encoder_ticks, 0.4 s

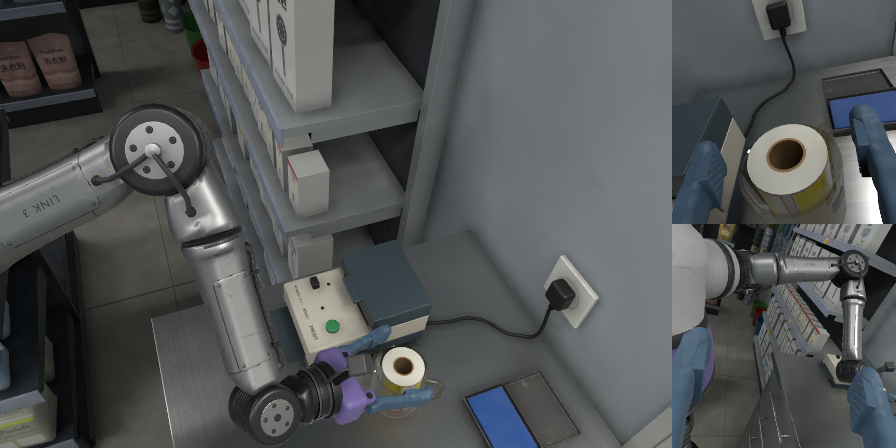R joints 53 23 -19 105 -50 88 -43, 371 -80 367, -48 87 -9, 86 49 12, 100. L joints -59 136 21 105 -151 79 138, 568 514 117, 59 75 -30, 79 -61 1, 91. Torso joints 279. Camera 613 142 814, -25 61 -75, 91 41 3
2655,2304,1832,3237,1485,3045,1560,100,1378,3598,2286,3248,335,2944,3617,91,279

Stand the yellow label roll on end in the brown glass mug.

2655,2304,1832,3237,1484,3045,1560,100,1476,3588,2291,3342,381,2999,3574,100,279
